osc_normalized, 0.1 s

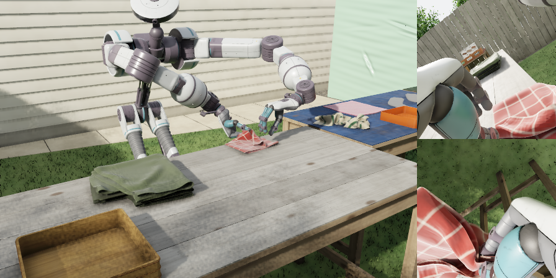R 656 215 820, 94 34 -5, -16 30 -94, 0, tips 17 41 151, 29 54 152, 6 56 152. L 806 214 877, 2 -45 -89, -3 89 -45, 31, tips 22 -32 153, 30 -84 154, 6 -83 155. Base. Camera 2004 -803 1383, -81 48 -33, 52 86 -2

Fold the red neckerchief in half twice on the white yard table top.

[0.000, 0.000, 0.000, 0.000, 0.000, 0.000, 1.00, 0.000, 0.000, 0.000, 0.000, 0.000, 0.000, 0.000, 0.000, 0.000, -0.001, 0.034, 0.044, 0.016, 0.000, 0.001, 0.49, 0.000, 0.000, 0.000, 0.000, 0.000, 0.000, 0.000, 0.000, 0.000, 0.000, 0.000, 0.000]
